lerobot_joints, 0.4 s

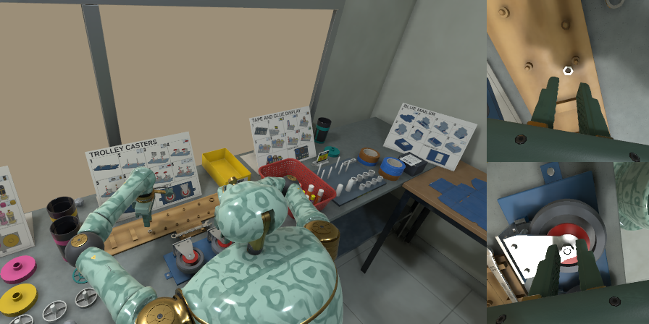R joints 93 30 -72 129 137 -134 -120, 392 -93 79, 1 0 -100, -100 5 -1, 20. L joints 103 23 -82 78 126 -118 -26, 606 123 73, 0 0 -100, -86 51 0, 22. Torso joints 189. Base. Camera -184 315 926, 64 -50 -58, -55 -83 10
{"right_j1.pos": 92.7, "right_j2.pos": 29.7, "right_j3.pos": -72.2, "right_j4.pos": 129.2, "right_j5.pos": 136.9, "right_j6.pos": -133.8, "right_j7.pos": -120.3, "right_grip.pos": 18, "left_j1.pos": 102.8, "left_j2.pos": 23.3, "left_j3.pos": -82.2, "left_j4.pos": 77.9, "left_j5.pos": 125.9, "left_j6.pos": -118.1, "left_j7.pos": -26.4, "left_grip.pos": 20, "t1.pos": 188.6, "forward.pos": 0.0, "left.pos": 0.0, "turn_left.pos": 0.0}

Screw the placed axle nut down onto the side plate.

{"right_j1.pos": 102.2, "right_j2.pos": 31.3, "right_j3.pos": -81.8, "right_j4.pos": 128.8, "right_j5.pos": 131.8, "right_j6.pos": -119.8, "right_j7.pos": -75.8, "right_grip.pos": 8, "left_j1.pos": 102.8, "left_j2.pos": 23.3, "left_j3.pos": -82.2, "left_j4.pos": 77.9, "left_j5.pos": 125.9, "left_j6.pos": -118.1, "left_j7.pos": -26.4, "left_grip.pos": 20, "t1.pos": 188.7, "forward.pos": 0.1, "left.pos": -0.2, "turn_left.pos": 0.0}
